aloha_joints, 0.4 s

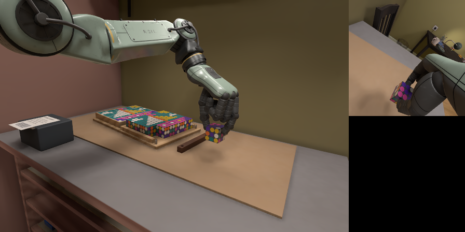R joints 29 16 82 -37 -94 83, 476 -359 114, 0 -1 -100, -43 -90 1, 21, tips 20 28 148, 20 82 150, 8 54 76, -14 51 68. Torso joints 820. Base. Camera -70 -377 296, 93 23 -28, 25 -97 4
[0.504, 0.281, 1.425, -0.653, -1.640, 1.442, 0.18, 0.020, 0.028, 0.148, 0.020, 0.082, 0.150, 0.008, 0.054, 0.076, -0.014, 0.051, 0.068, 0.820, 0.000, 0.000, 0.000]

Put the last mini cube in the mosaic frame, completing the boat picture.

[0.318, 0.271, 1.442, -0.648, -1.765, 1.592, 0.05, 0.020, 0.040, 0.146, 0.021, 0.070, 0.147, 0.008, 0.055, 0.076, -0.014, 0.051, 0.068, 0.820, 0.000, 0.000, 0.000]
